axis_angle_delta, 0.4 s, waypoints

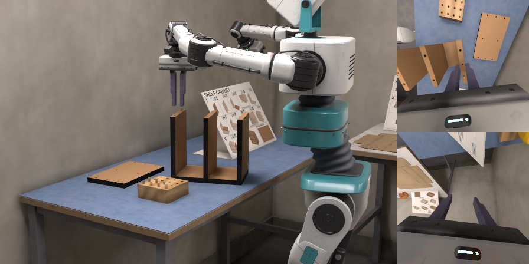R 399 -761 326, -36 -61 -71, 86 -52 1, 66. L 534 -1 270, 1 0 -100, 99 13 1, 18. Base. Camera -254 1935 605, 34 -92 -21, -94 -34 0

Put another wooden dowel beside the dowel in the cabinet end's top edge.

right position: 0.0 0.0 0.0; rotation: -0.06 -1.00 0.02 0.5
left position: -1.0 11.4 -2.0; rotation: 0.30 0.95 0.02 0.6
base: 0.0 0.0 0.0
